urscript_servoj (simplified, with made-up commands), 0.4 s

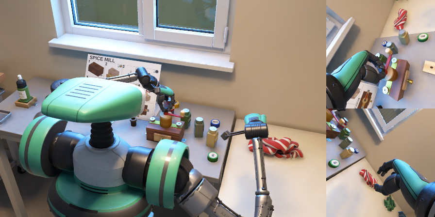R joints -22 56 51 132 63 -65 -6, 430 -420 252, 41 -20 -89, 89 29 35, 33, tips 15 23 124, 24 71 125, 6 71 125, -10 40 66, -21 39 60. L joints 97 23 -90 76 85 -54 10, 600 -19 173, 0 0 -100, -71 70 0, 10, tips 15 -34 124, 23 -58 125, 6 -60 125, -10 -43 56, -22 -42 51. Torso joints 282. Base. Camera -641 -399 1064, 79 25 -57, 30 -95 0
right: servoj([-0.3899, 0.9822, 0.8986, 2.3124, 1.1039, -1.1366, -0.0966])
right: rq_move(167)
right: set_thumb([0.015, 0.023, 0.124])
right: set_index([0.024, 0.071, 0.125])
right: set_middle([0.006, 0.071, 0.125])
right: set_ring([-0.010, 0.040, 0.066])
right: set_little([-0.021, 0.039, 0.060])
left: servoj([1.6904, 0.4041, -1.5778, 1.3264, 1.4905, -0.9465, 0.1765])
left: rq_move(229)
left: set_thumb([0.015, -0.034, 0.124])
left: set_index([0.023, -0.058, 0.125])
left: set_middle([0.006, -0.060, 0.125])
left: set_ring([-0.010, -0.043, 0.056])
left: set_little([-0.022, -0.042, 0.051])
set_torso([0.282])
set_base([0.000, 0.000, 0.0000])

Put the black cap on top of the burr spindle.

right: rq_move(166)
right: set_index([0.024, 0.072, 0.125])
left: servoj([1.6926, 0.4031, -1.5760, 1.3249, 1.4925, -0.9501, 0.1755])
left: rq_move(217)
left: set_thumb([0.015, -0.033, 0.124])
left: set_index([0.023, -0.060, 0.125])
left: set_middle([0.006, -0.063, 0.125])
left: set_ring([-0.011, -0.043, 0.056])
set_base([0.000, 0.000, 0.0003])
